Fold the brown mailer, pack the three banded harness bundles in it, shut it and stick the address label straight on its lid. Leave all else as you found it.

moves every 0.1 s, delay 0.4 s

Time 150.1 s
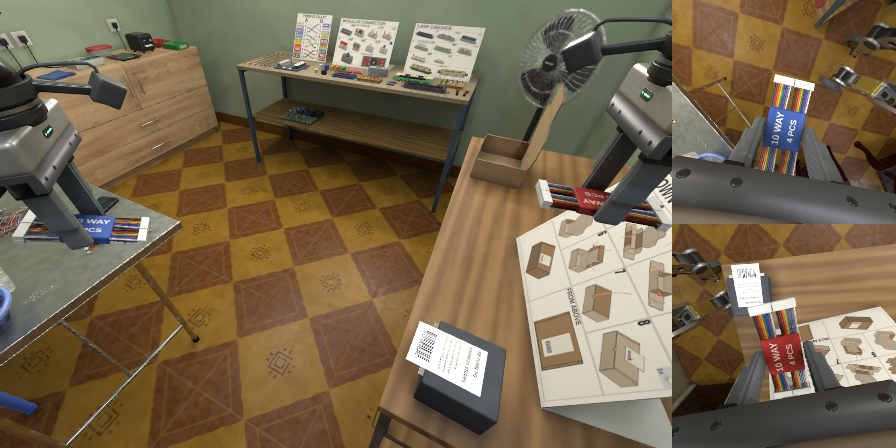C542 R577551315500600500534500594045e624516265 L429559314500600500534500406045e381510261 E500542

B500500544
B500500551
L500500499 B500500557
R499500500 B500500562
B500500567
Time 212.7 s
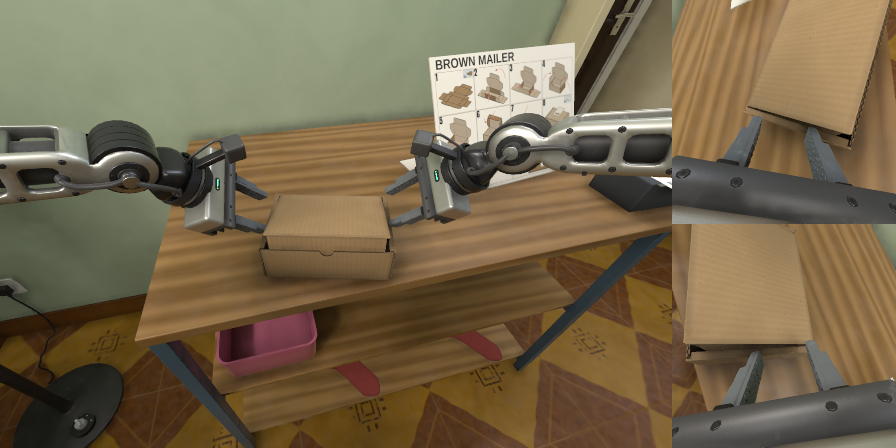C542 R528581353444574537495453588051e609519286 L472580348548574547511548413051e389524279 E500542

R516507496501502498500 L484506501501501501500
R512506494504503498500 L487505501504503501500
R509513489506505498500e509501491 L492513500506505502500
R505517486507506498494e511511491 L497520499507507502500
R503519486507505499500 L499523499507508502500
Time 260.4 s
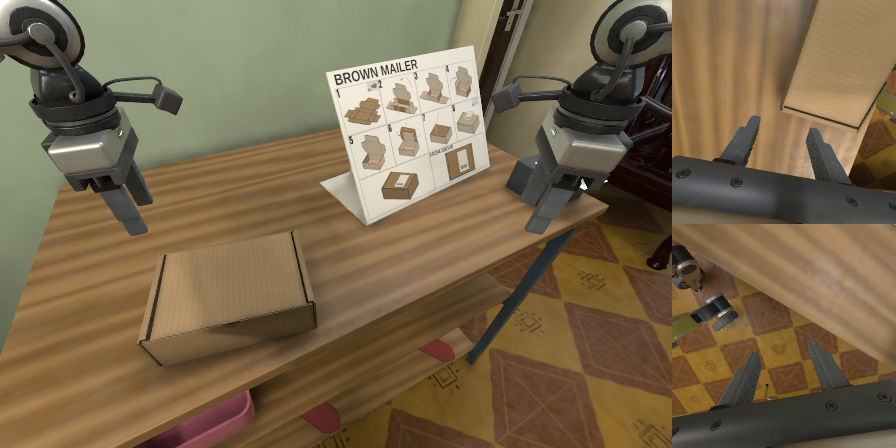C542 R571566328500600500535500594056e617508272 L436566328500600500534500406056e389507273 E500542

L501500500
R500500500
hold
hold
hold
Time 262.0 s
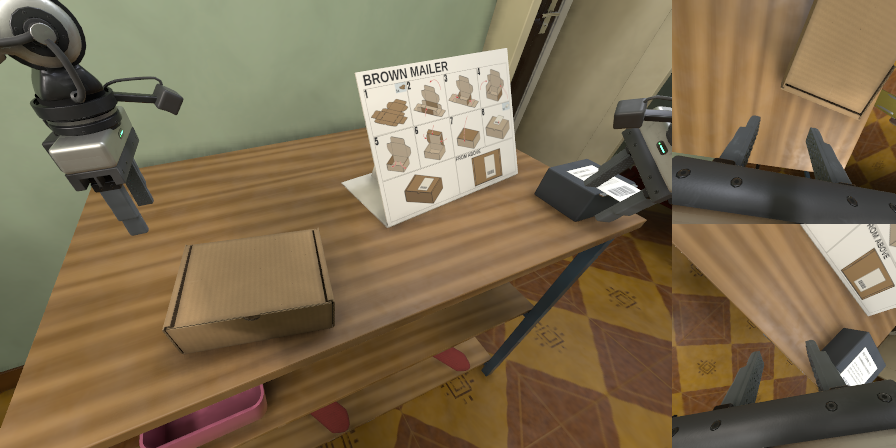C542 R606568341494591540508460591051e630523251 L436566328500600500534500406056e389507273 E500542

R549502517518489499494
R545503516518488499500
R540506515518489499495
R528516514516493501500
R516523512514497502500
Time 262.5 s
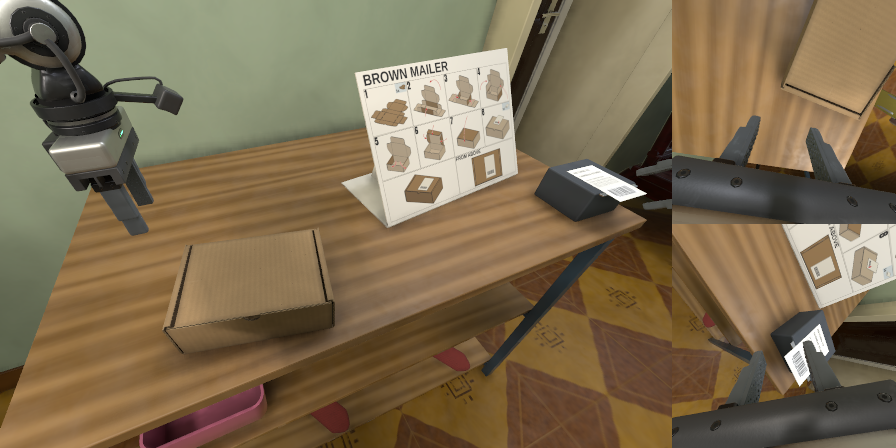C542 R633570351481573566490432572039e632530243 L436566328500600500534500406056e389507273 E500542

R507517508
R502506503503500500500
hold
hold
R497504507
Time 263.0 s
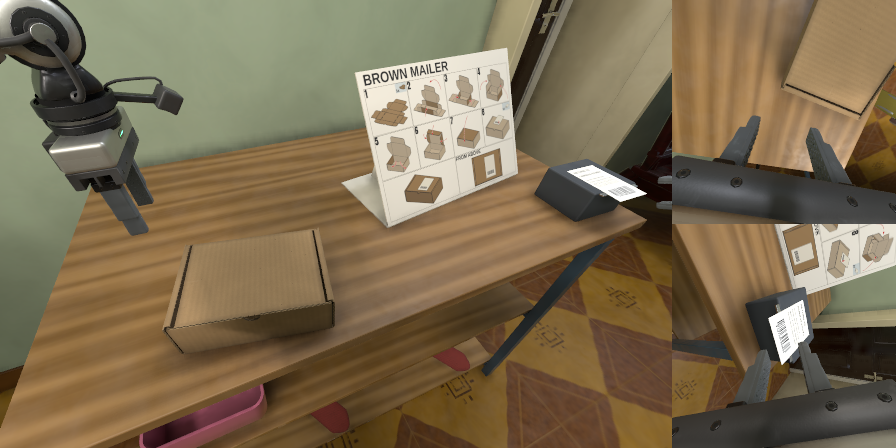C542 R649577357471552580483415549034e630532252 L436566328500600500534500406056e389507273 E500542

R495508514
R494511518
R495510517
R495508512
R497505507
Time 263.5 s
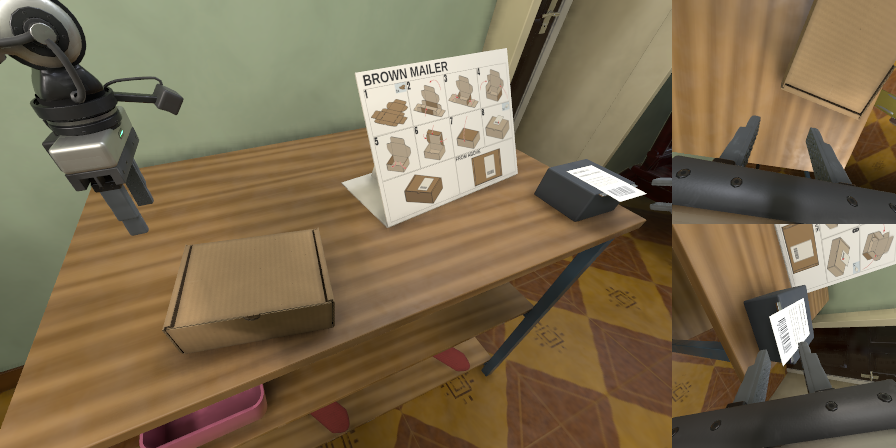C542 R649579360471550582483413547034e630533254 L436566328500600500534500406056e389507273 E500542

R499502503
hold
hold
R500500500500500500466
hold
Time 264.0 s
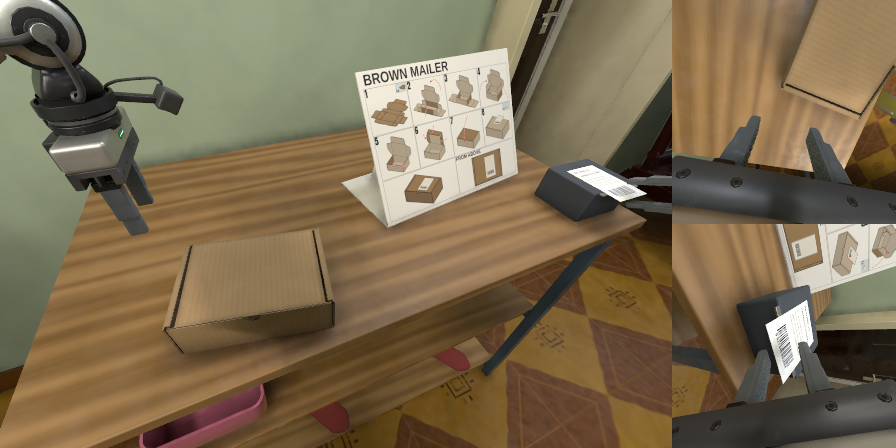C542 R647584367471550582483413547034e627537262 L436566328500600500534500406056e389507273 E500542

hold
L500500501
R499504501
R499499502
R499493502
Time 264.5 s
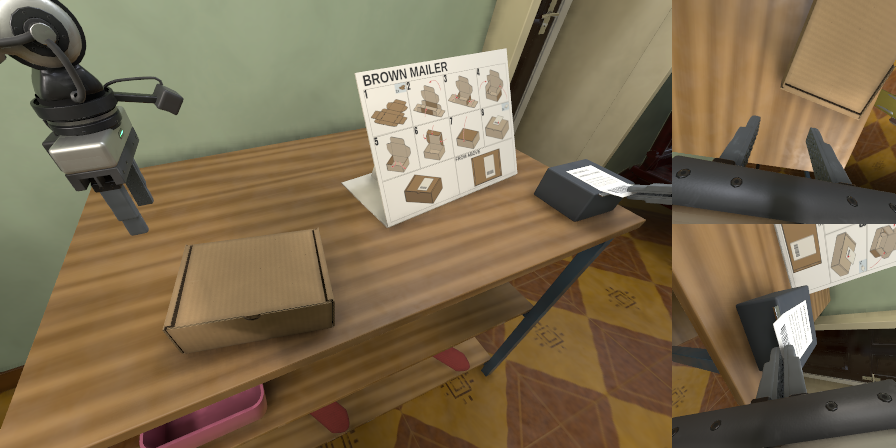C542 R647583367471549582483413546002e627537263 L436566328500600500534500406056e389507274 E500542

R499488502
R499480503498500500500
R498475505497500499500
R498472506497500499500
R497471507496500499500
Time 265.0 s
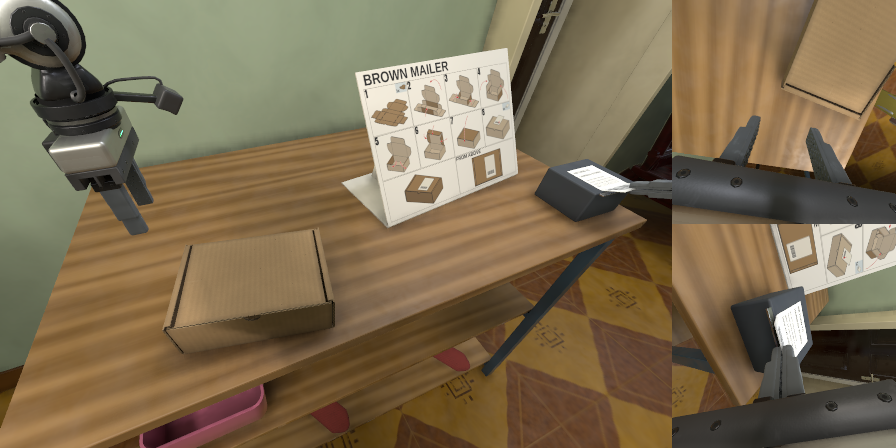C542 R647581367471550582483413547000e627536262 L436566328500600500534500406056e389507273 E500542

R498471507496500498500
R497471507496500498500
R498473506496500499500
R498483504
hold
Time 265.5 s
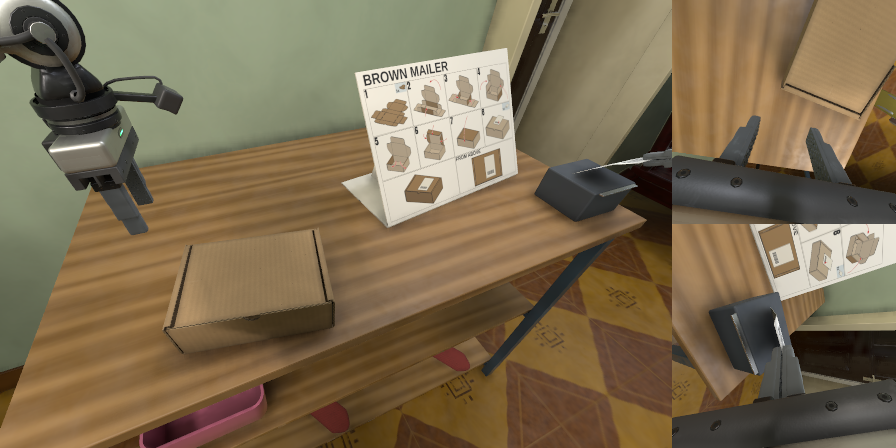C542 R646566370472555579482417552000e626530264 L436565328500600500534500406056e389507273 E500542

R501500500
hold
hold
R483500495
R467500490499501499500
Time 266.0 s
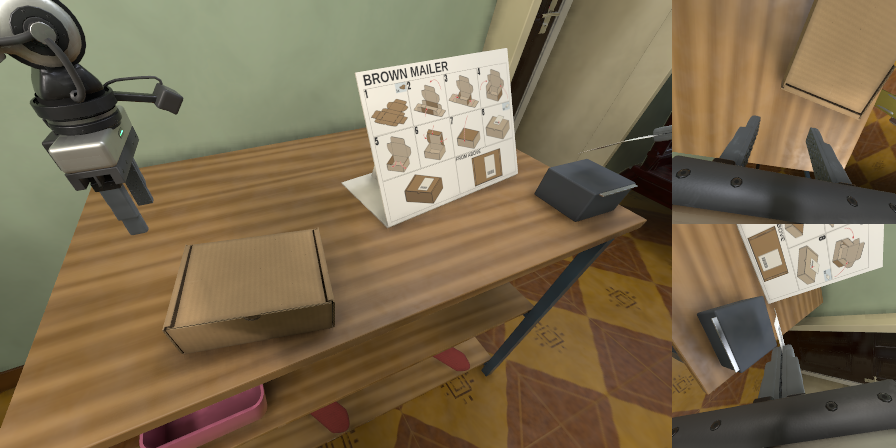C542 R645556372473559576480419556000e624525268 L436565328500600500534500406056e389507273 E500542

R459499487
R452500486500501500500
R448500485
R446499484499501500500
R446500483498501500500
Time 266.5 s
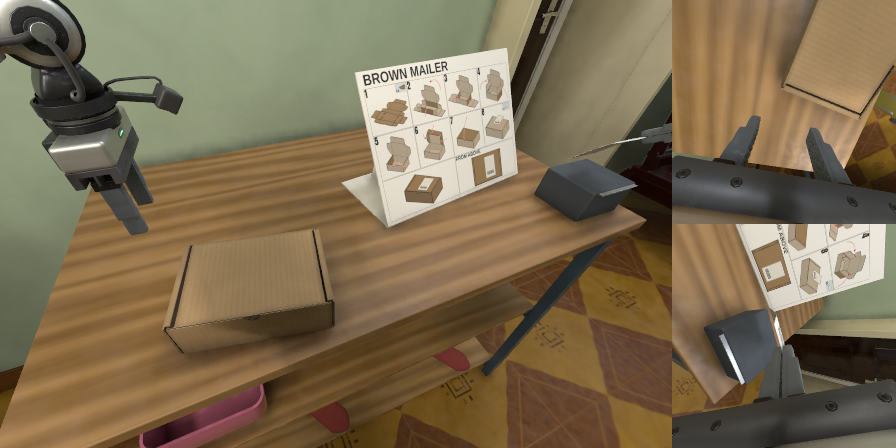C542 R638557370474559576480420556000e627524261 L436565328500600500534500406056e389507273 E500542

R446500484499501501500
R447501484499501501500
R447500484499501500500
R447500484499501500500
R447500485499501500500e497489510
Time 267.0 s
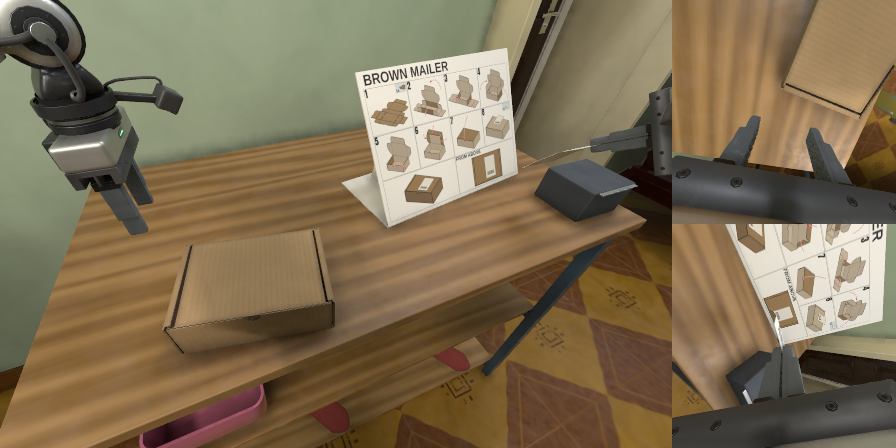C542 R607556361476561576481420558000e631526248 L436565328500600500534500406056e389507273 E500542

R448501484498502500500
R448499484
R447500484499501501500
R447501485499501500500
R448501485498501500500e480479535
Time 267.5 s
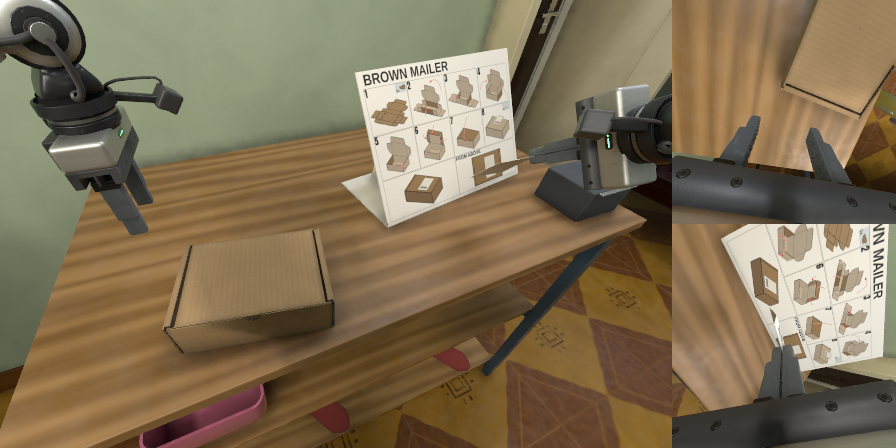C542 R578556352478562576482421559000e630524250 L436565328500600500534500406056e389507273 E500542

R448500484e475477536
R448500484499502500500 L502501500500495500500
R447500484499502500500 L506502501500483500500
R447500484499501500500 L509503503500473500500
R448500484499501500500e452481536 L511504503500470500500
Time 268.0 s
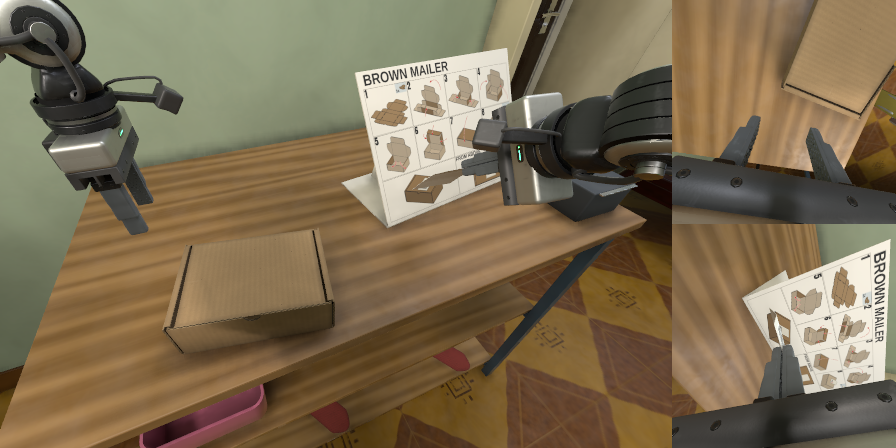C542 R549556344480564575484423561000e623515265 L436566328500600500534500406056e389507273 E500542

R448500484499501500500e446481532 L511504503501469500495
R447500485499501500500e443485528 L510503503501469500500
R447500484499502500500e441489524 L511502503500469500491
R448500484e441492518 L511503503500469500500
R448500484499501500500e441494512 L511504503500470500496
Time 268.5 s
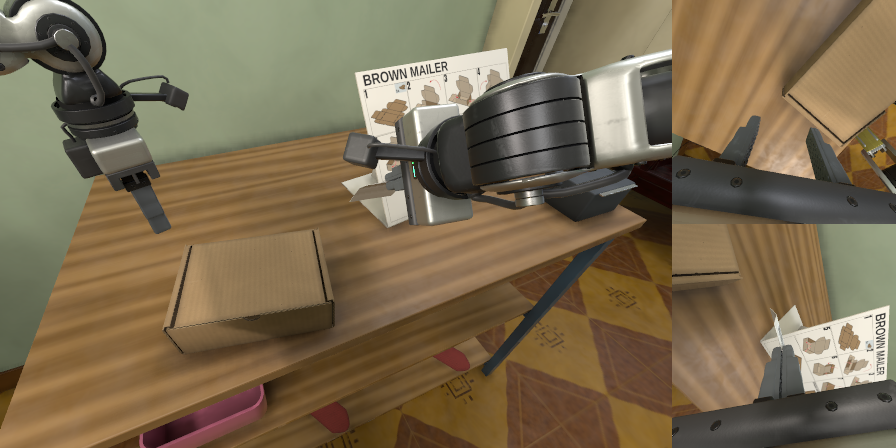C542 R520556335483565574485424563000e602504287 L440567329500600500568500427056e391506276 E500542

R448500484498501500500 L510503503500470500500
R453503486 L510503503500469500491e509493505
R465511490 L511503503500469499500e509492505
R479514494500500500500 L509502502501474500500
R491509497 L505502501500486500500
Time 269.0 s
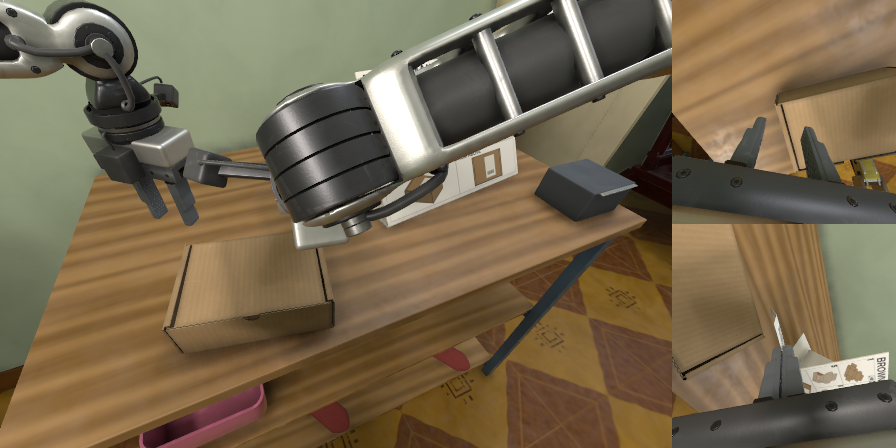C542 R491556326485566574487425565000e569498298 L446569331500600500597500477043e396503279 E500542

hold
R501500500500500501500
hold
R500500500500500500500
R500502499 L504500500
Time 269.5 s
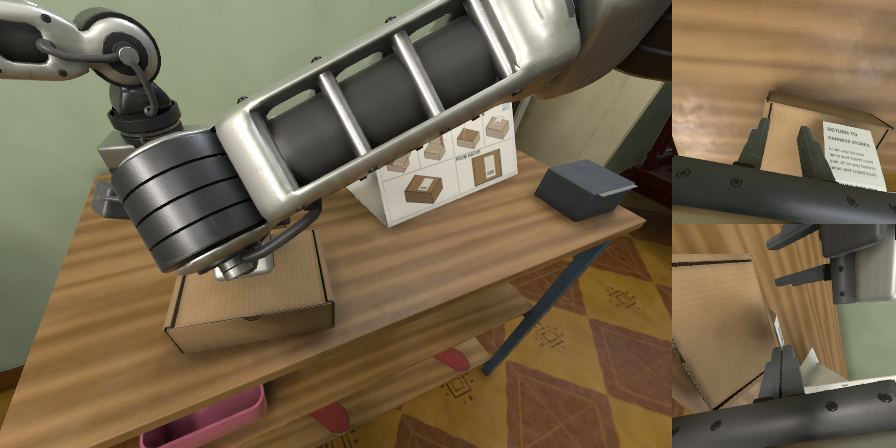C542 R477561322486567573487426566000e550500300 L450570332500600500598500519034e400501282 E500542

R500507495 L514500501
R501513492 L523501501
R502515490 L526501501
R502516489 L526501502
R502518487 L526501502
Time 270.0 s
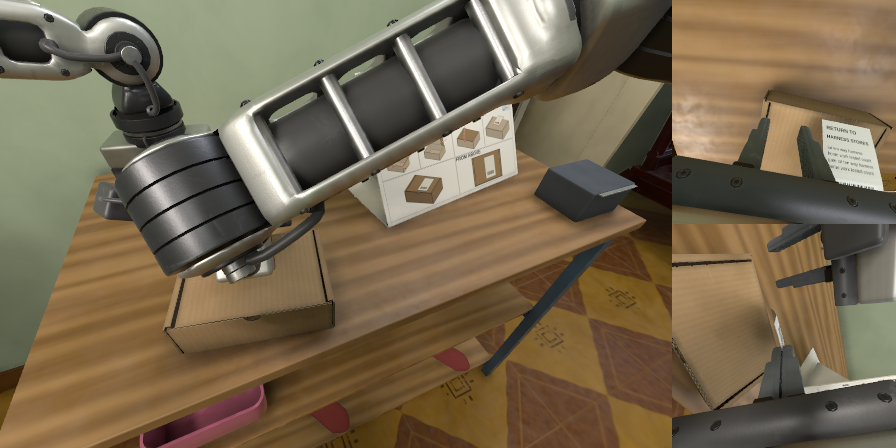C542 R477561322486567573487426566000e551500300 L450570332500600500598500519034e400501282 E500542

R503519487 L526502501
R503520489 L525502501
R502519492 L523504500
R501516494 L517511499
R500512495 L511519498
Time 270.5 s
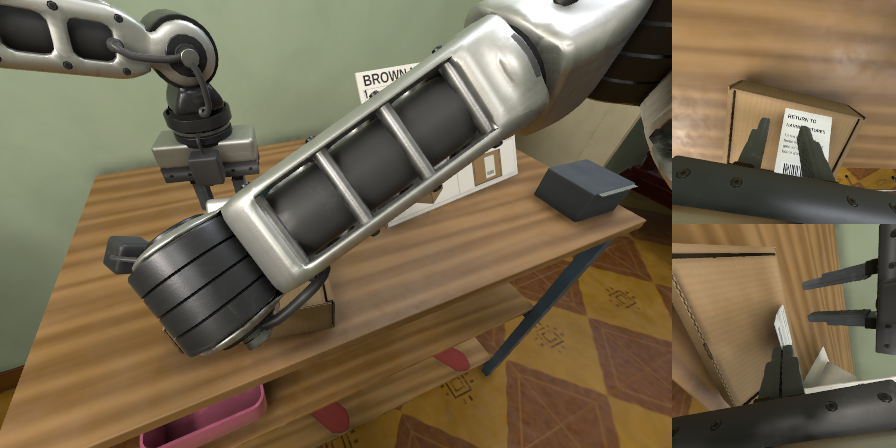C542 R478570316486567573487426566000e547504301 L465571333500600500598500519034e410499289 E500542

R500509497 L505526496e505506505
R500506499 L501527495
R500503500 L500520497
L500514499
L500512500
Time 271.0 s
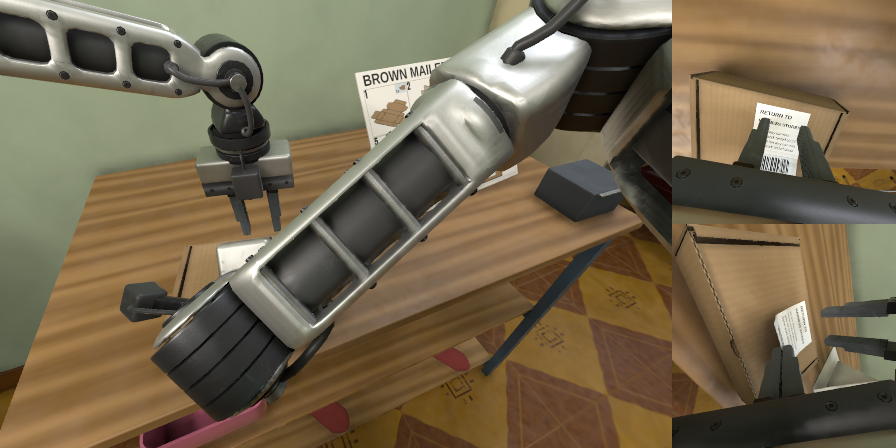C542 R479579312486567573487425565000e543508302 L475576333500600500598500519034e417501294 E500542

R500500500500500500514 L500510500
L499510500500500500500
hold
R500500501
R501497498
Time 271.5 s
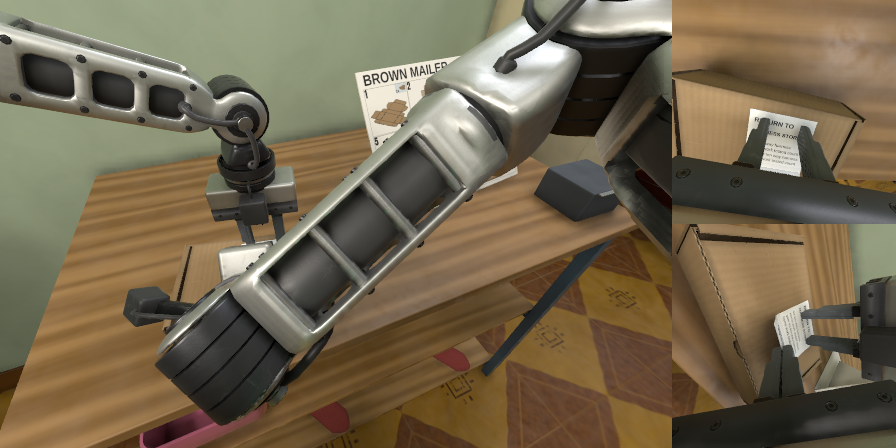C542 R479580312486566573487425565001e542509303 L475585332500600500598500519034e418503296 E500542

R503491489
R509486484498501500500
R522484490493504500500
R535483500488507501500 L500507499
R543484505484509501500e558490500 L500499497
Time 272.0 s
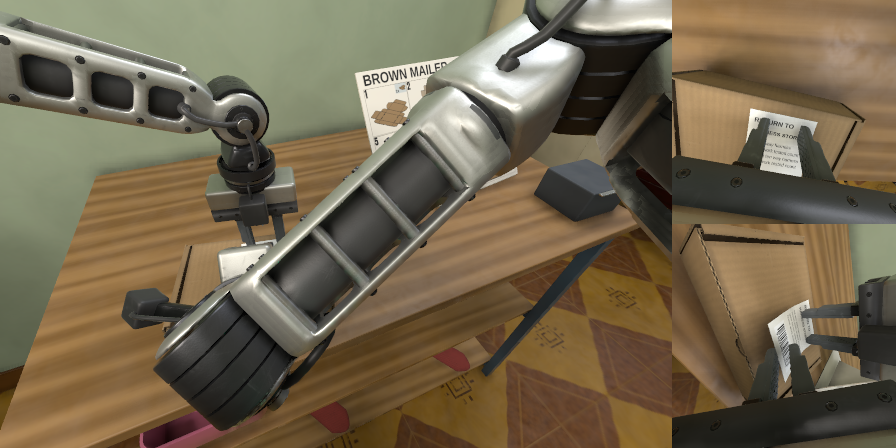C542 R479579311486567573487425565014e542509303 L475585332500600501598500519034e418503296 E500542

R547486508483510501500e563493495 L501493492
R550489510484510501500 L503492484
R553494513486509501493 L504499481
R555497515487508501500 L503511488
R555499516487508500500 L501515495
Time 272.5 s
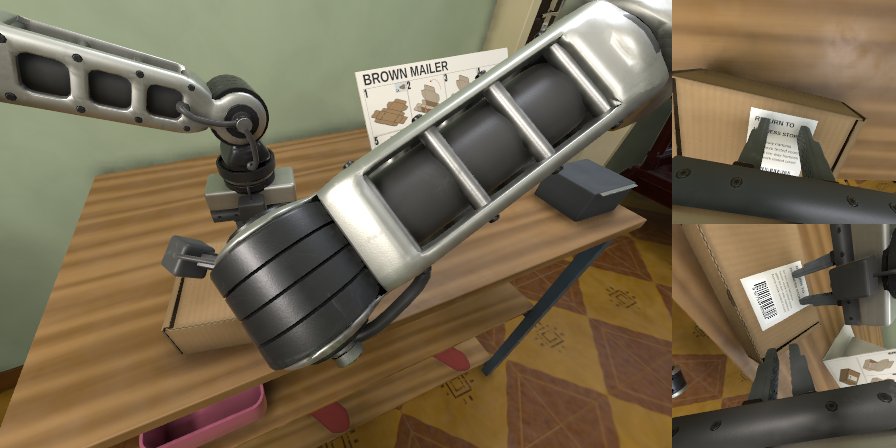C542 R496570307492580560496440580014e559504302 L475584330500600500598500519034e418503295 E500542

R554499516486508500508 L500509499
R554499517486508501518 L500506498
R555499517487509501500e538512471 L500498496
R555498517487509500510e529508474 L501492491
R554497516487508500500e522508478 L503492486
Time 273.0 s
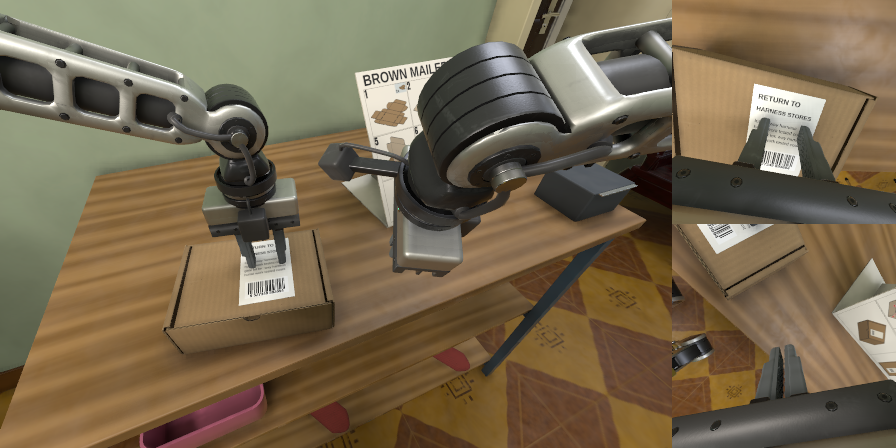C542 R525567315498593538511463592004e595508294 L476585325500600501598500519034e417502295 E500542

R554498515487508500524e517508482 L504500484
R554498516487508500500e512508487 L503511489
R545498514489507501500e507505492 L501515496
R523499507 L500509499
R506500502 L500505499
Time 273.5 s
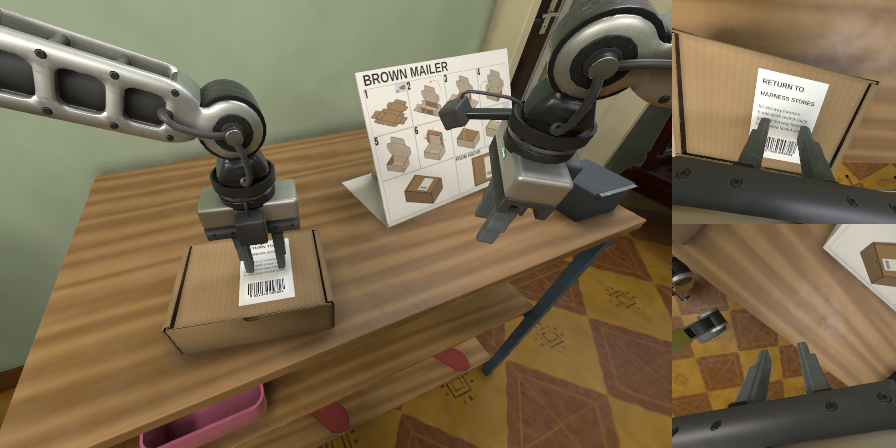C542 R556566324500599513527488595047e615515278 L477583320500600500598500519034e417500293 E500542

R500501501500500499500 L500497497
L501490491
R499499500 L503489483
L504498480
L503511488
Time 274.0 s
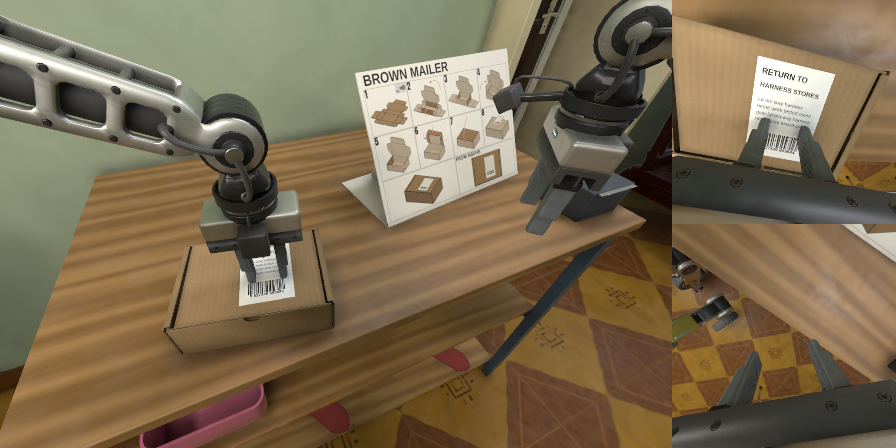C542 R571566328499600500534500594056e619517274 L478586318500600501598500519034e417500294 E500542

L501517495
L500511499
L500507499
hold
hold
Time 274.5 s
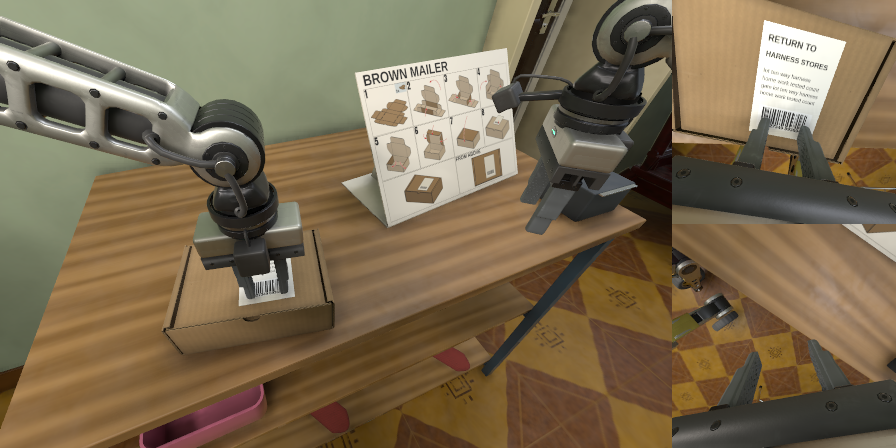C542 R571565328500600500535500594056e619517274 L479585311500600500598500519034e417498292 E500542

hold
hold
hold
R500500502
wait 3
L500486499e499492494
L498466500499501500500
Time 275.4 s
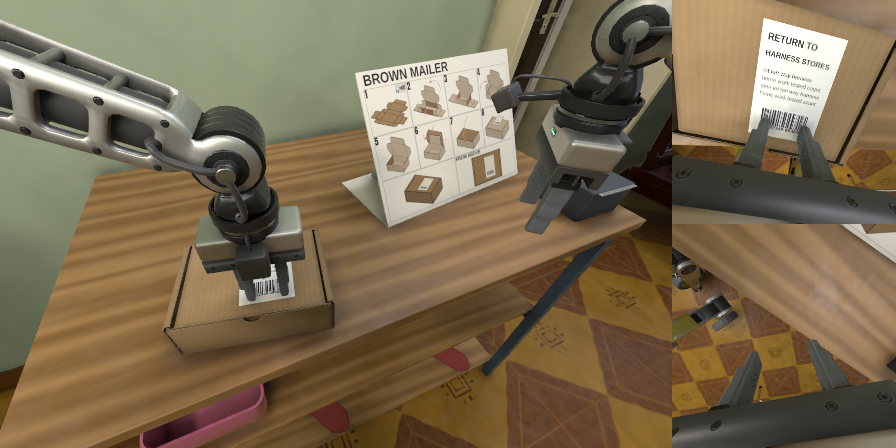C542 R571565328500600500535500594056e618517275 L479586311500600501598500519034e417499293 E500542

L491461504500508500500
L482472507499517500500
L474484512499525500500
L468492514500530500504
L465495514500532500500
L464496514500533500507
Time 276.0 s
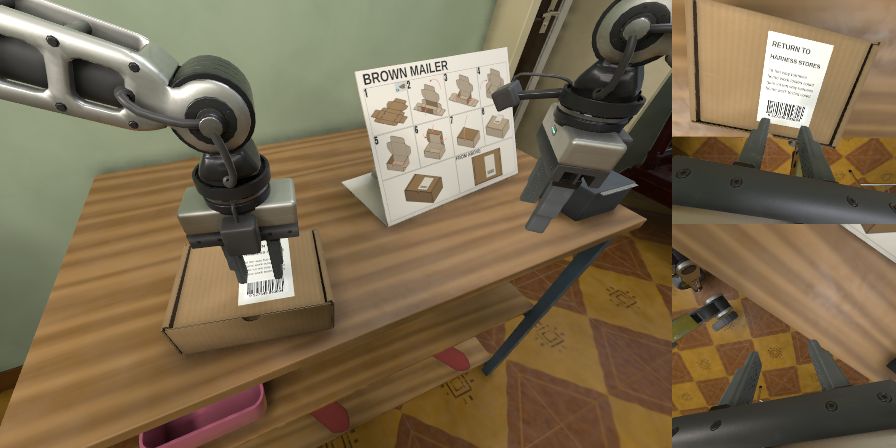C542 R571565328500600500535500594056e618517275 L477574311500600501599500514034e414494288 E500542

L465495514500534500500e480510487
L465495514500534501504
L465495514500533501500
L465496515500533500510
L465495515500533500500
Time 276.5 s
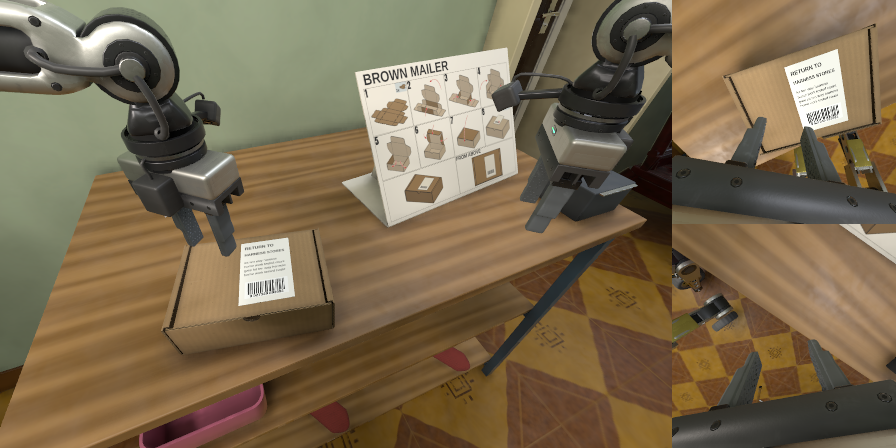C542 R571565328500600500535500594056e618517274 L462569317500600500594500466042e399501281 E500542

L467495513500531500500
L480498508500520501500
hold
hold
hold
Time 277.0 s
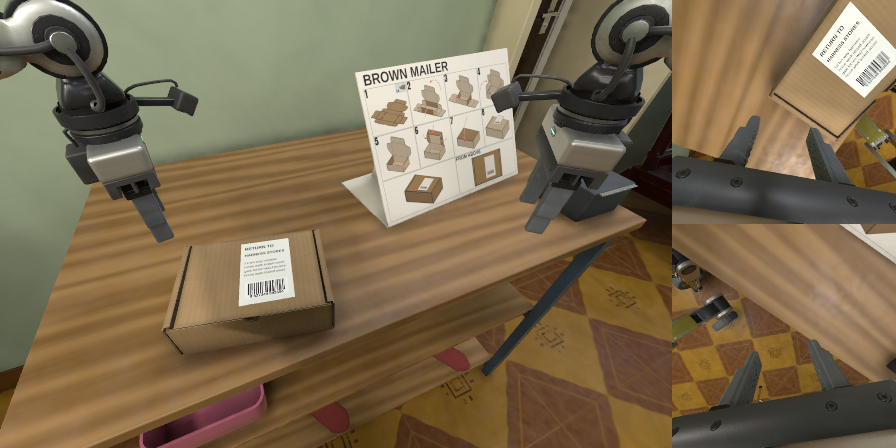C542 R571565328500600500535500594056e618517274 L441566326500600500550500413056e390507275 E500542

L500500500
hold
hold
hold
hold
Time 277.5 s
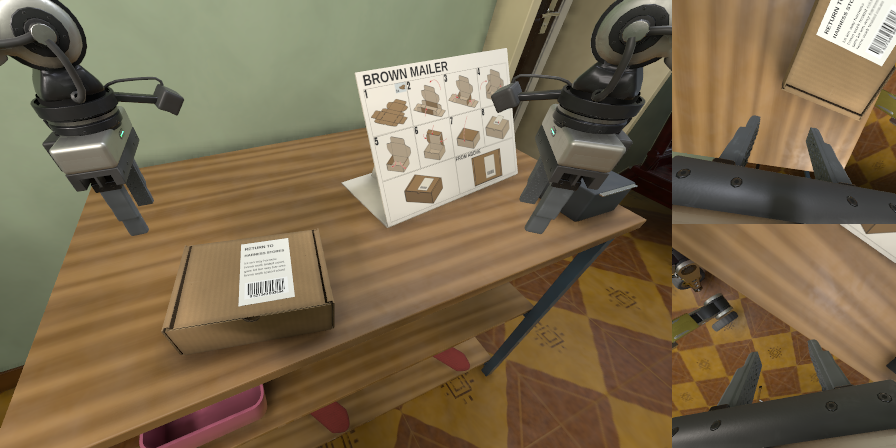C542 R571565328500600500535500594056e618517274 L436566328500600500534500406056e389508274 E500542

hold
hold
hold
hold
hold
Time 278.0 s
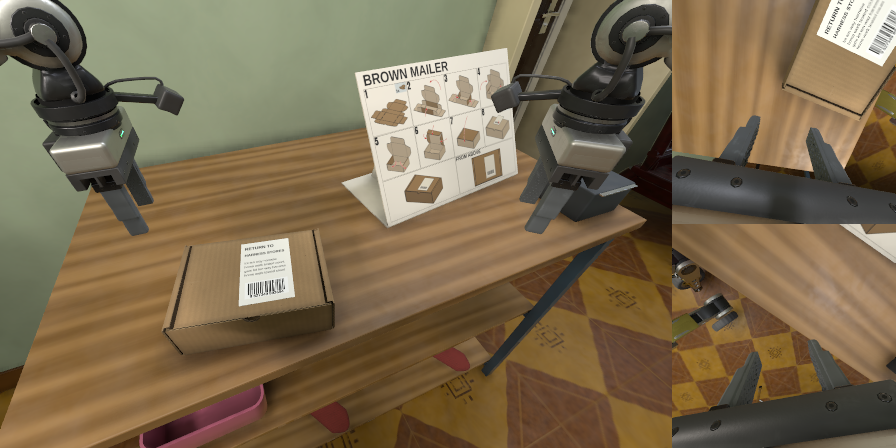C542 R571565328500600500535500594056e618517274 L436566328500600500534500406056e389508274 E500542

hold
hold
hold
hold
hold
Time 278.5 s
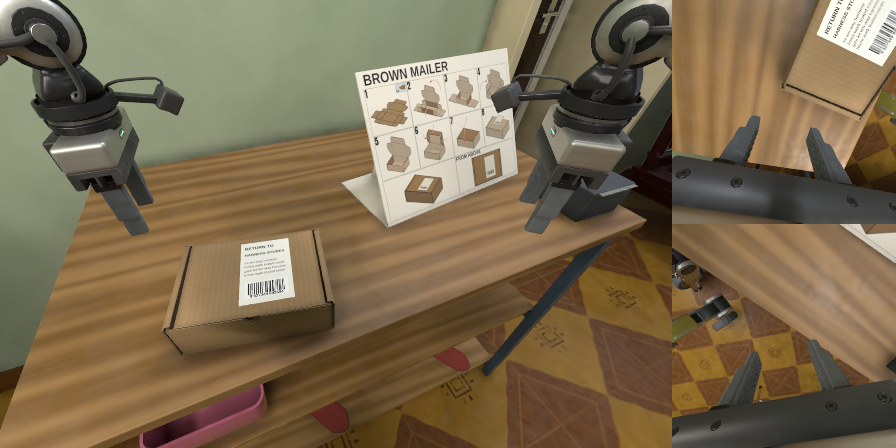C542 R571565328500600500535500594056e618517274 L436566328500600500534500406056e389508274 E500542

done
